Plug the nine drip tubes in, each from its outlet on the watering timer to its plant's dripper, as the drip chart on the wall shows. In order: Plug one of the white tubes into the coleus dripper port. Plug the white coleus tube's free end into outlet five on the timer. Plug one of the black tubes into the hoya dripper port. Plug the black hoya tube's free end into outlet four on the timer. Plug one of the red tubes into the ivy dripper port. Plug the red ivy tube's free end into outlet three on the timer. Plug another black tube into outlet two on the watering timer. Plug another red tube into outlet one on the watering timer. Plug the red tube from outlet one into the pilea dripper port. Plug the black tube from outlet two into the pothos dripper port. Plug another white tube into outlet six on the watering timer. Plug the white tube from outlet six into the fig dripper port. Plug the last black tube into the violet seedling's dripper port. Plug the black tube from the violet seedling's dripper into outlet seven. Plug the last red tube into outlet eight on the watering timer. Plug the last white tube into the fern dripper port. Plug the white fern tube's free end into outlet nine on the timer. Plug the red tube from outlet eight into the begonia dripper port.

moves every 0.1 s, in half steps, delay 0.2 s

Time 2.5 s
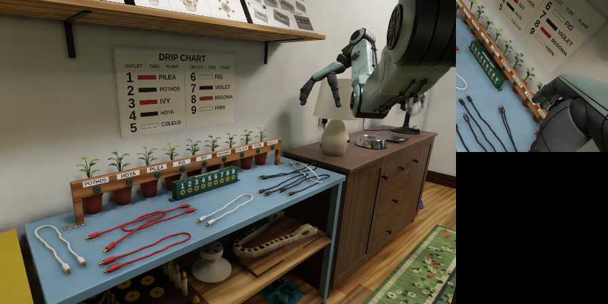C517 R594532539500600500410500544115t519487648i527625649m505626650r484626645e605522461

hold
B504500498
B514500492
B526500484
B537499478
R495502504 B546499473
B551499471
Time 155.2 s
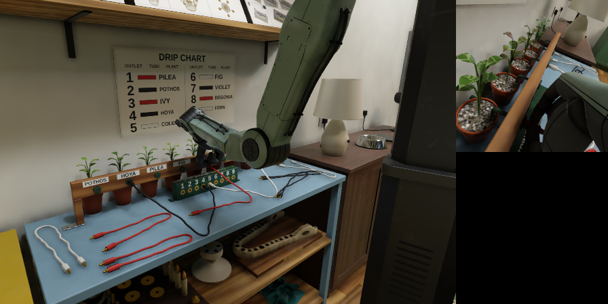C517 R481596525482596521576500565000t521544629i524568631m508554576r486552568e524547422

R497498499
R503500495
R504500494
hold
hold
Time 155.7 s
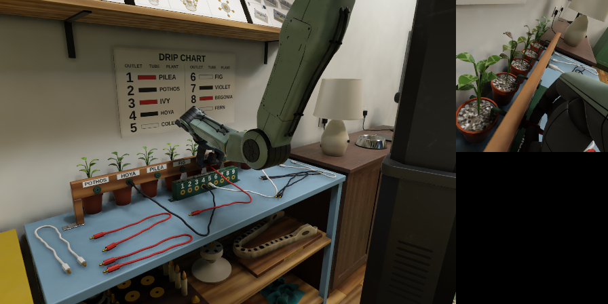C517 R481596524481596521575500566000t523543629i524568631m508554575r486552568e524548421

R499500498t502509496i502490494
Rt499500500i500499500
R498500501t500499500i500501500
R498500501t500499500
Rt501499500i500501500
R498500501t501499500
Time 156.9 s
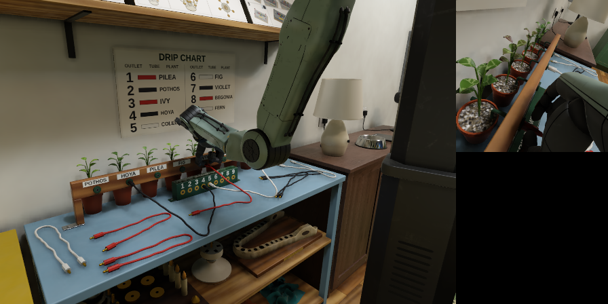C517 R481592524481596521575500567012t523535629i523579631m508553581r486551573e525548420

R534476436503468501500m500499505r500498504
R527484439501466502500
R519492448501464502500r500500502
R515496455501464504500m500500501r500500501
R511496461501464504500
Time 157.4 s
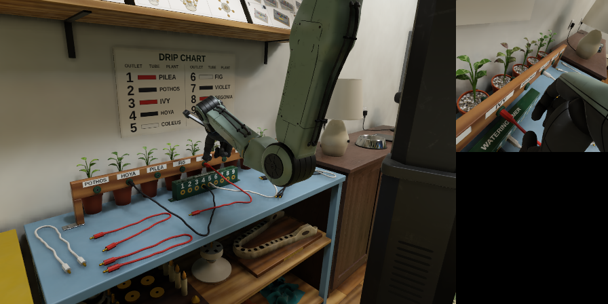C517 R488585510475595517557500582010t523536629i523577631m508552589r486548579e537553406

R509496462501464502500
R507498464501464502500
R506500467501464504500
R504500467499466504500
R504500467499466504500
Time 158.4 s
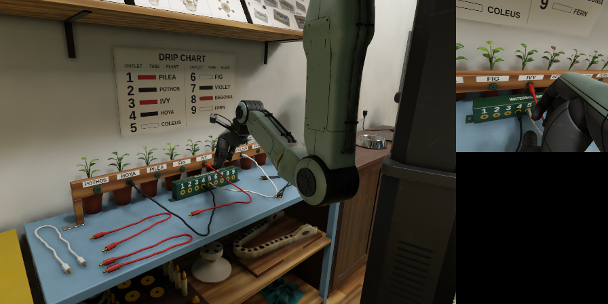C517 R491584488465593496487499599010t523536629i523577631m508552590r486548580e550553383

R496512476497464503500
R495516478497464503500
R492522482499464503500
R487536487499464503500
R481550493497466503500
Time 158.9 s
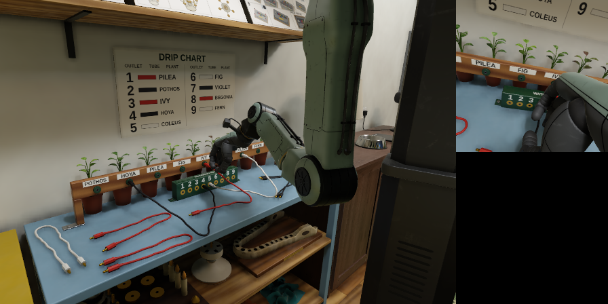C517 R490587481466593483454500589010t523536629i523577631m508552590r486548580e549554385

R475566502497468503500
R474578504499470503500
R479572500500480500500
R487556498500492500500
R494532496
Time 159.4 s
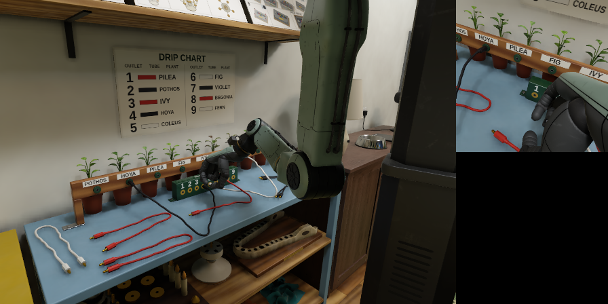C517 R484604479471591471429500571010t523536629i523577631m508552590r486548580e546554394

hold
hold
hold
R487514487500508500500
R475526474500514500500
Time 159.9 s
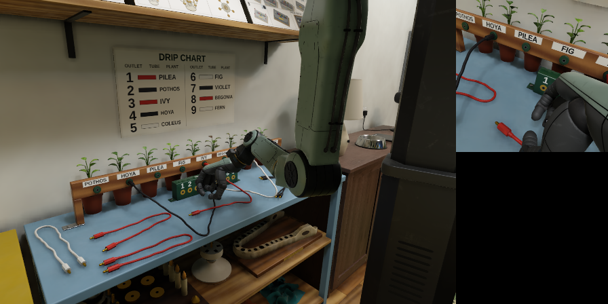C517 R483610479472591471428500569010t523536629i523577631m508552590r486548580e546554394

R471532467500516500500
R471534469500516500500
R478534478500512500500
R486530488
R493526492501504502500
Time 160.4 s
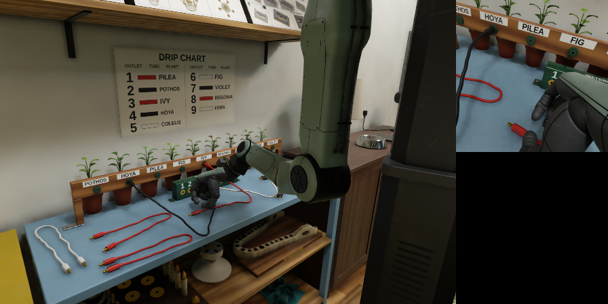C517 R476617472469591474437501578010t523536629i523577631m508552590r486548580e549554387

R497522497
R499512498
R500504500
Rt499499500
hold
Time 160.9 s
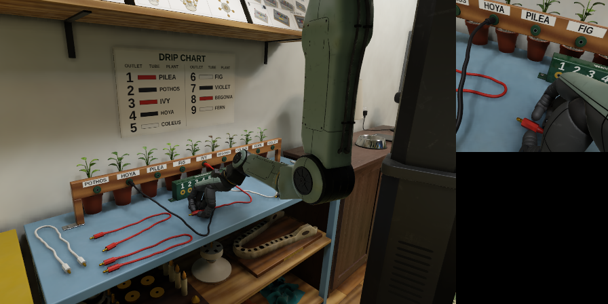C517 R475622471468591475439500579009t523536629i523577631m508552590r486548580e549554387

hold
Ri500501500
Rt499500501i500499500
Rt499504500i500496500
hold
Ri500495500
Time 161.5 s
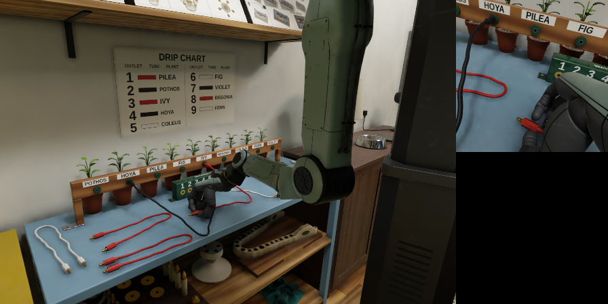C517 R475622471468591475439500579009t523536628i523577630m508552590r486548580e549554387

Ri500495500
Rt499502501
Rt499499501i500498500
Rt500504498i501494497m500500499r500500499
Rt501511495i503488494m500500496r500500496
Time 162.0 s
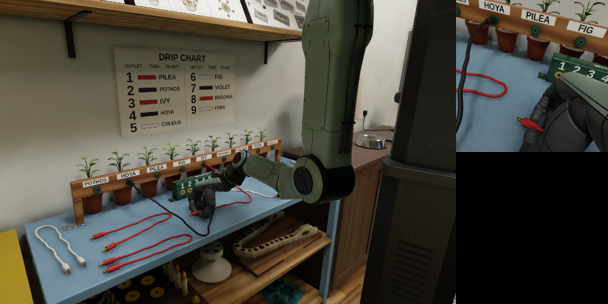C517 R475622471468591475439500579003t523539628i524570631m508552590r486548580e549554387

Rt502518491i504482489
Rt502518492m500500496r500500496
Rm500500496r500500497
Ri503484491m500500496r500500497
Rm500500496r500501497
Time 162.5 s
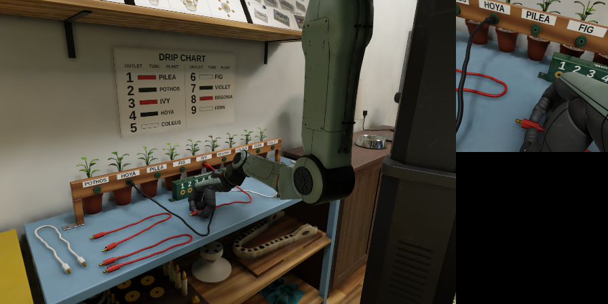C517 R475623471468591475439500579000t523541627i525567629m508552585r486548575e549554387

Rm500500496r500501497
hold
Rm500500496r500501497
hold
R500494500
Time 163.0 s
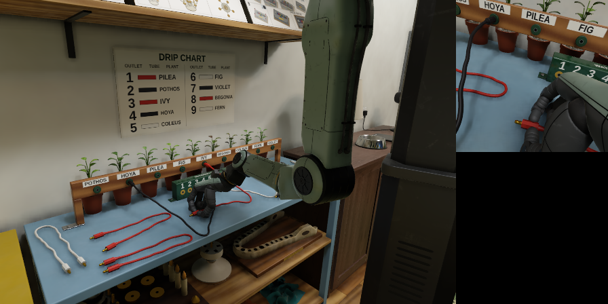C517 R475623471468591475439500579000t522541627i526567630m508552579r486549571e549554387

R500478500m500502499r500501498
R497464503500506500500t503514494i501487493m500502499
R491460505502518499500t502509496i500491495m500501498r500501498
R487462504503528501500t503508497i500492496m500501499r500501499
R485466505503534501500t503510496i500490495
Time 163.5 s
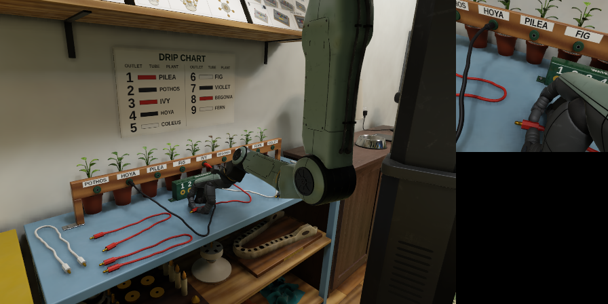C517 R474617471467591477442500582000t521541627i527567630m508554576r486551568e551554385

R483472507504534501500t503512495i502489494
R483476506504534501500t503514493i502487492m500500501
R483476506504534501500t503516492i503485491
R482474508504532501500t504517491i504484490
R482476510504532501500
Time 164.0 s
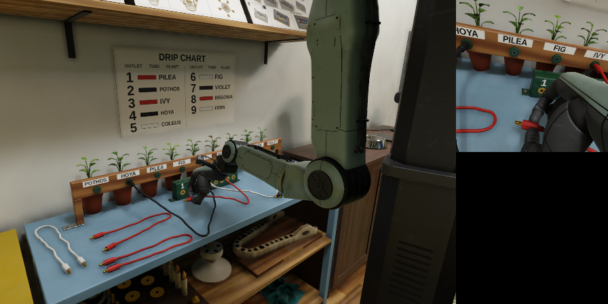C517 R470610473462592490468497595001t521541628i525567630m508555575r486552567e555553381

R483476512506534500500t504518491i504483490
R483474520506536500500
R484476535508536499500
R489480552511534496500
R504490570513526496500
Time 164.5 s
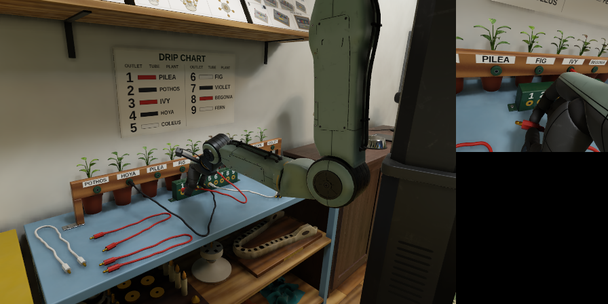C517 R465602479461592510503491600000t521541627i525567630m508555576r486552567e554553387

R521500577513520496500
R530502560511524494500t503516493i503485491
R531500536509532495500t504518492i504483490
R527500519507536496500
R526500508505536496500t504518491
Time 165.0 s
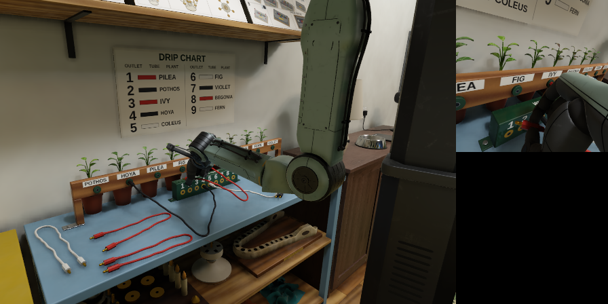C517 R469600496469591529528480594000t521541627i525567630m508555576r486552567e546554394

R525498505504536494500
R524500503503538495500
R522504503503538495500
R521510506501536496500
R517518507501536496500
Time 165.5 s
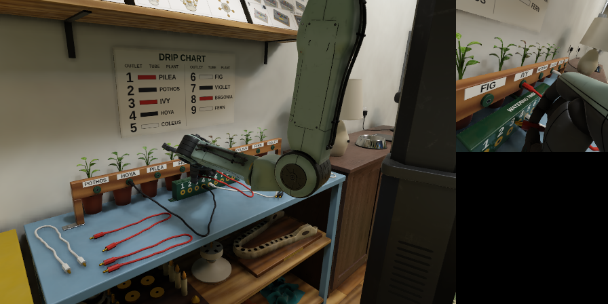C517 R477599499485590542558474577000t521541628i525567630m508555576r486552567e539554399

R514528510501534496500
R506546513501524496500
R496558514499512498500
R492558513t504516492i503484491
R491548511t505518491i504483489
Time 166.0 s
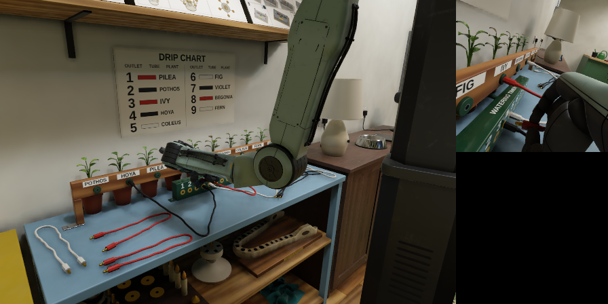C517 R480608502500589546576471558000t520541628i525567630m508555576r486552567e528551407

R496526506
hold
Rt504517492i503484491
Rt503512495i502488494m500500499
R500500500t503508497i501492496
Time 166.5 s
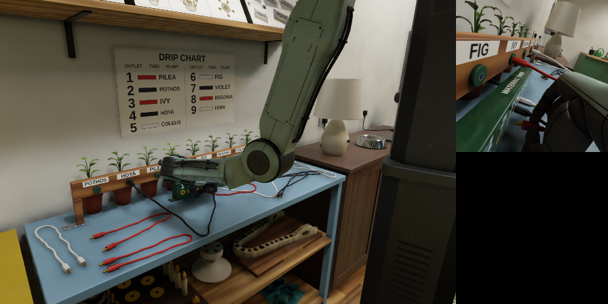C517 R479616504500589545577471557000t521541628i525567630m508555576r486552567e525551409

R496502501505502503500
R492504502511502507500
R493502504513502508500
R495502504511502507500
R498500501506500504500
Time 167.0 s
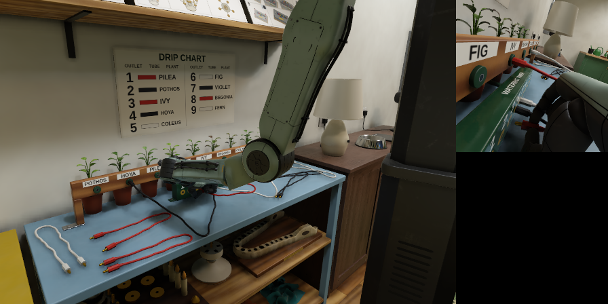C517 R478616505498587550578471555001t521541628i524567631m508555575r486552567e524550409

R500500500
hold
hold
R497500503
R494500506500498500500
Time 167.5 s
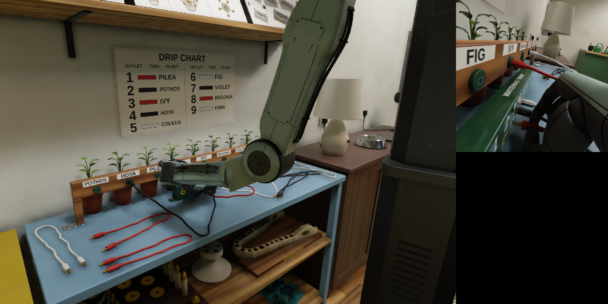C517 R477616505495585553579471554001t521541628i525567631m508555575r486552567e525551409

R492498509502496499500
R494498508502496499500
hold
Rt503511495i502490494m500500501
Rt503513494i503488493
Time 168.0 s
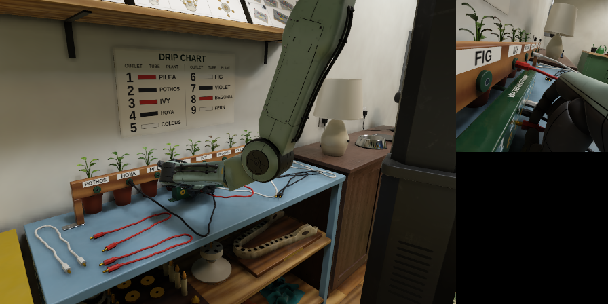C517 R476616507494584553578470555001t521541628i525567631m508555575r486552567e524550409

Rt503514494i503486492
Rt504516493i503485491
Rt503517492i501483490
Rt504518491i502482489
hold
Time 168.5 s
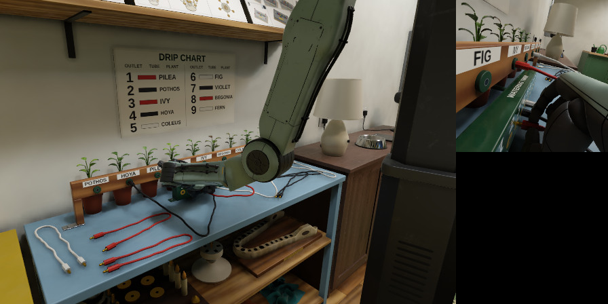C517 R476616507494584553578470555000t521542628i525567630m508555576r486552567e524550409

hold
R495502504
R492504502
R489502504
R487502506
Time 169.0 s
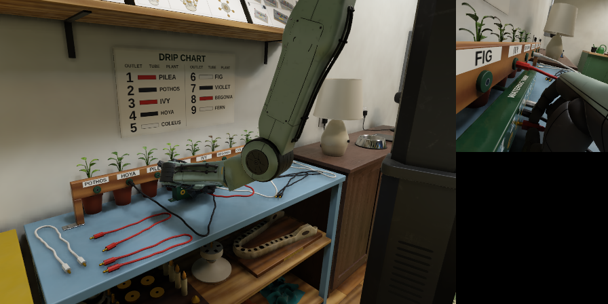C517 R476616507494584554578470555000t521542628i525567631m508555576r486552567e524550410

R488502508
R486502509
R484502509
R482500510
hold
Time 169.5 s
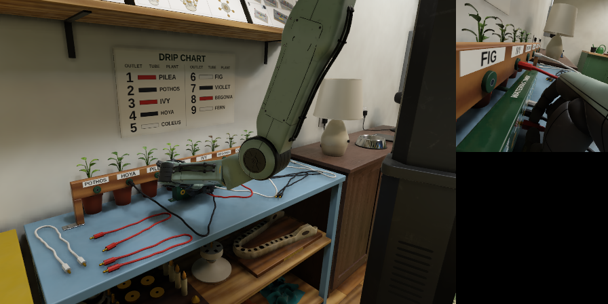C517 R475616508495584554578470555000t521542628i525567631m508555576r486552567e522550411

hold
R484502509
R483504512
R485504511498498501500
hold
hold
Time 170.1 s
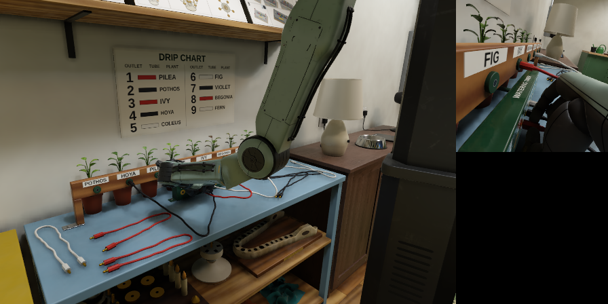C517 R474616509495584554578470555000t520542628i525568631m508555576r486552567e521549411

R490502503500498500500
R496502499
R499502498
R501500496
R501500496
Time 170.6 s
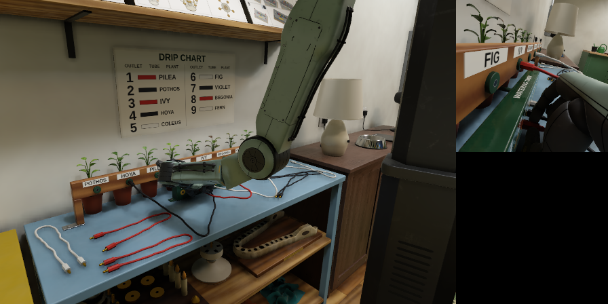C517 R474616508494584554578471555000t521542628i525567631m508555576r486552567e522550411

R501502496
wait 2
R499502498t501509496i501490495
R497502499t499500500i500499500
Rt500499500i500501500
R498502501
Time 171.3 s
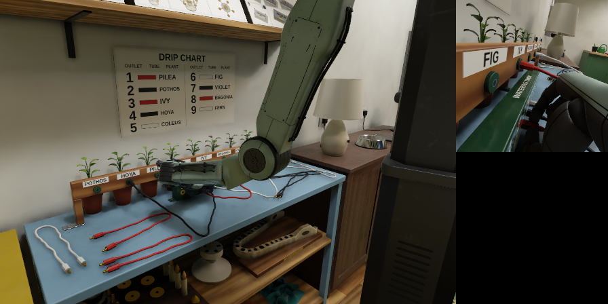C517 R475616508494584554578471555001t521542628i525568631m508555576r486552567e522550411

Rt500499499i500500499
Ri500500499
R500496500t501495500i500504499m500500501r500500501
R500490500t501493500i499509499m500499506r500498506
R503472497t501495501i498508500m500500507
R509454495500498500500t500499500i498504500m500500507r500499506
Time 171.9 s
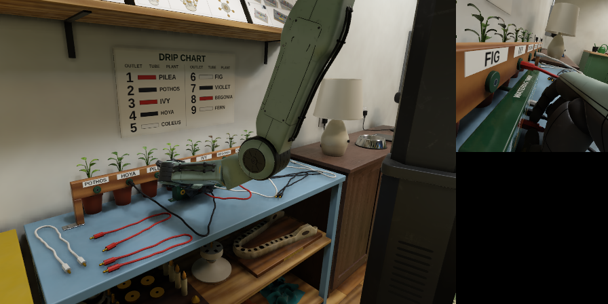C517 R474616508494584553578471556007t522538628i525572630m508555576r486552567e523550410

R522444497498492501500m500500507r500499506
R534438502498486501500t500501500i500499500m500499505r500499506
R544434505498482501500m500498505r500499505
R551432507499478503500m500500502r500499503
R557434509499474503500m500500502
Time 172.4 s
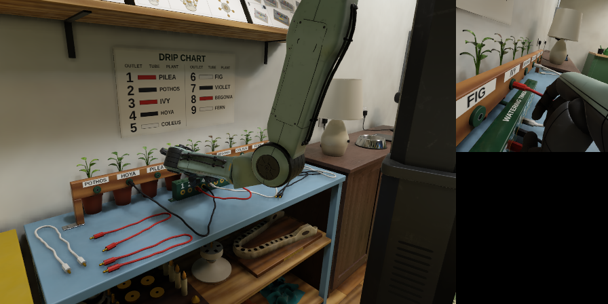C517 R478604508490585552574472561012t522535628i523578630m508554587r486549577e532552405

R566444510498470501500m500500501
R571454511498468501500
R569468511498468501500
R564480511498470501500
R559488508500474500500
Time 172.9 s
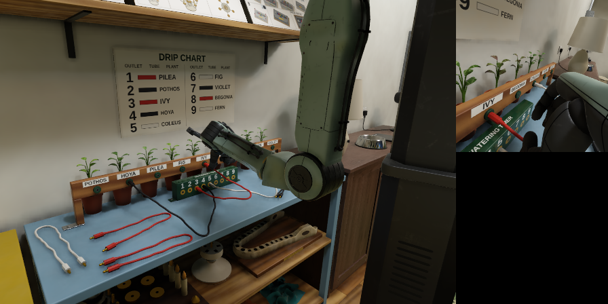C517 R495587510476587544556475579011t522535628i523577630m508553590r487548580e548554392

R555492508500476500500
R551494509498476501500
R551496509498478501500
R551498509497478499500
R549500509497478499500
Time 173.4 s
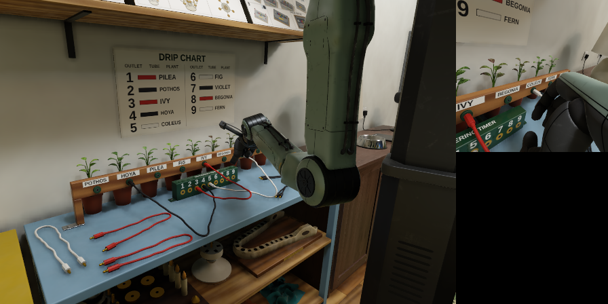C517 R510584512465587534533478592011t522535628i523577630m508552590r487548580e550553383

R551500509497476499500
R554500510497474499500
R558500511497472499500
R565502513497468499500
R569504513495466497500
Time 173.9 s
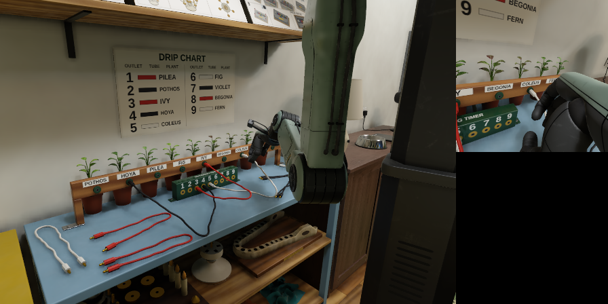C517 R526583514458588522509480598011t522535628i523577630m508552590r487548580e546554389

R572506515495466497500
R572512515495464497500
R571518513495464497500
R571526513497466497500
R569540513496466495500
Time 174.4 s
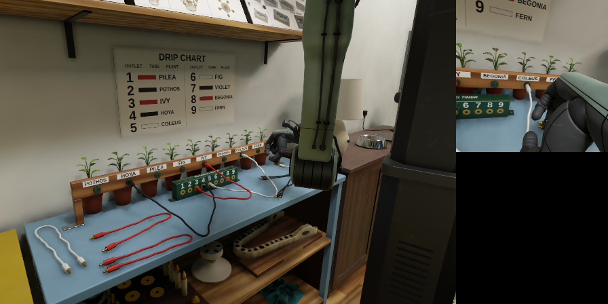C517 R543585517455589506479483596011t522535628i523577630m508552590r487548580e551553406

R564552511496468495500
R554558510497472497500
R545560509497478497500
R530558503499484496500
R512556498501492496500
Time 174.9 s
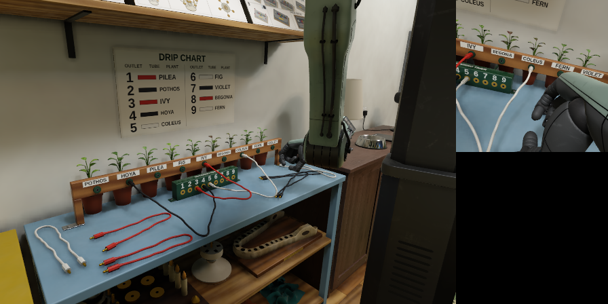C517 R562597520458590490450486585011t522535628i523577630m508552590r487548580e564547426

R501538496
R497514499499500498500
R500502500
hold
hold
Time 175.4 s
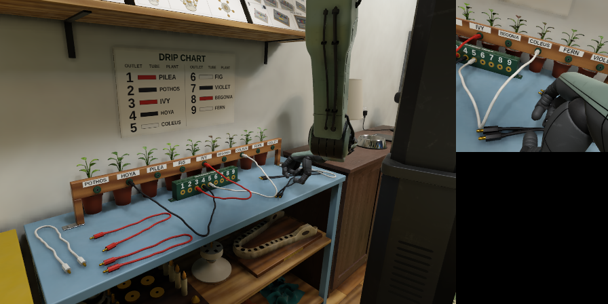C517 R565609520460590486443488581011t522535628i523577630m508552590r487548580e568544433

R492506494500492500500
R480516490501482504500
R472524486502474506500
R467528483502470506500
R469530483500472506500
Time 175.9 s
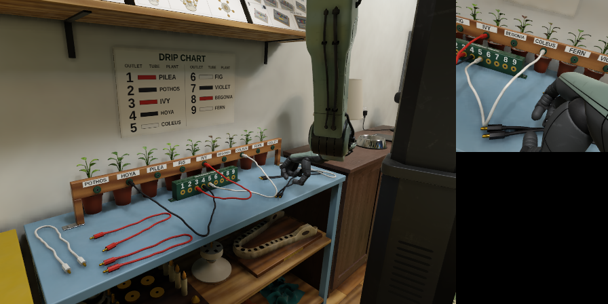C517 R564611518460590483438487577011t522535628i523577630m508552590r487548580e569543435

R476534485499476504500
R486532488501486502500
R494528494
R499518496
R499506498500500500500
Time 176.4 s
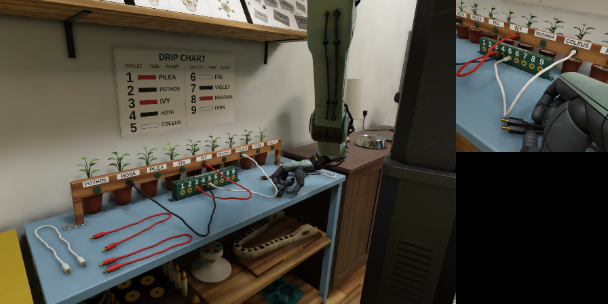C517 R556620513461588475423483561011t522535628i523577630m508552590r487548580e572536446

hold
hold
Rt499501501i500498500
R499504498500500500500t499504501i500495500
hold
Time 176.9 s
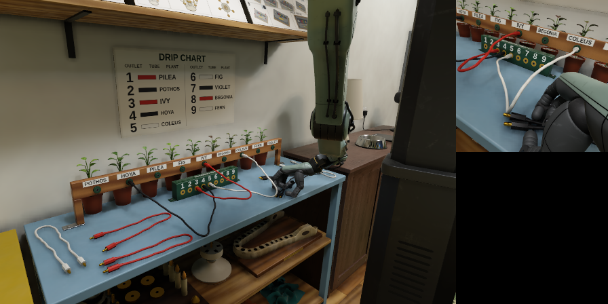C517 R556621513461589475422483561010t523536628i523577630m508552590r487548580e572535446

Ri501495500
Rt500497500i501495500
Rt499497500
Ri500495500
Rt499501500i500498499m500500499
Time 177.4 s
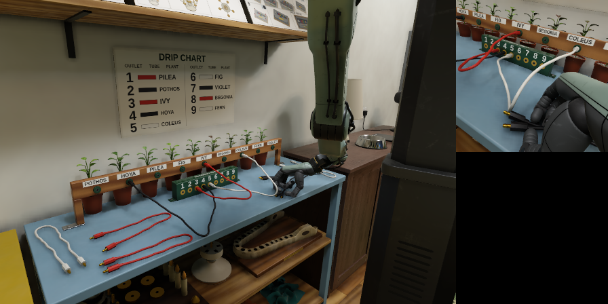C517 R557621513461589475422483561004t523538628i524571631m508552590r487548580e572535446

Rt500503499i501497498m500500498r500500498
Ri501497498m500500497r500501497
Rt500503500m500500497
Rt500503500i500497499r500500498
Rt500504500i500496499m500500498r500500498
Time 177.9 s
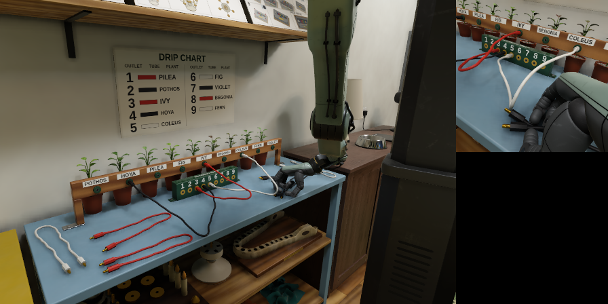C517 R556622513461589475422483561002t523539627i525568630m508553587r486549578e572535446

Rt500505499m500500498r500500498
Rt500505499i501496499m500500498
Rt500506498i501495498r500500499
Ri501495498m500500499r500500499
Rt500506498i501494498m500500499
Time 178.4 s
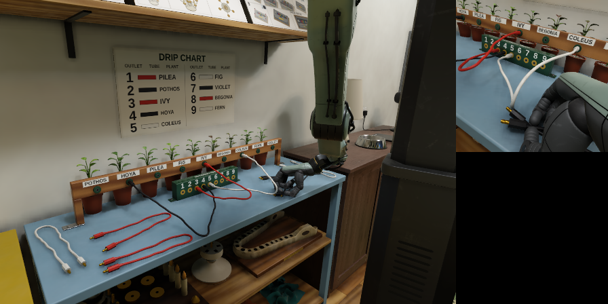C517 R556622513461588475422483561000t523542627i525565629m508553584r486549575e572535446

Rt500507498i501493498m500500498r500501498
Rt500508497i501493497
Rt500509496i501492496
Rt500510496i501491496m500500499r500500499
hold
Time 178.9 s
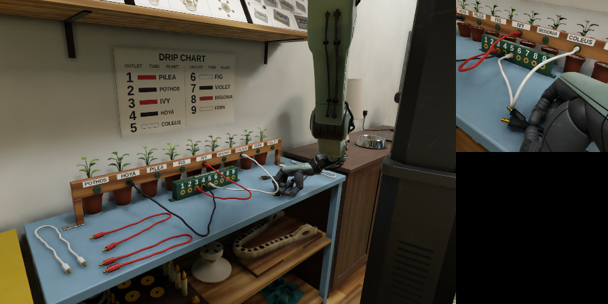C517 R556622513461588475422483561000t523543628i525564630m508553582r486550573e572535446

Rt501511495i502490495m500500499r500500499
Rt501512494i502489494
Rm500500499r500500499
Rt501513494i502488494m500501498
Rt501513493r500501499
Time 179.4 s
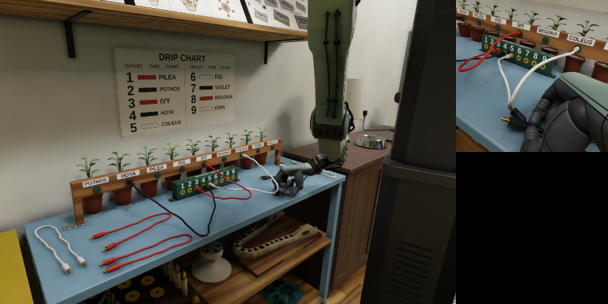C517 R556622513461588475422483561000t523544628i525564630m508553581r486550572e572535446

Rt501514493i502487493r500501499
Rt501515492m500500499
R500500500i503486492r500500499
R503492503t501516492m500500499r500500499
R505484509t501517491i503485491m500500499
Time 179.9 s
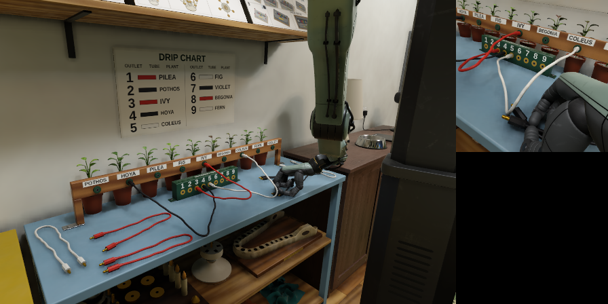C517 R556622513461588475422483561000t523544629i525563630m508553579r486551570e572536446

R507478515m500500498r500501498
R507476521t501512494i502489494m500501497r500501498
R507478523t500509495i501492496r500501498
R506482519
R504490511t500510495
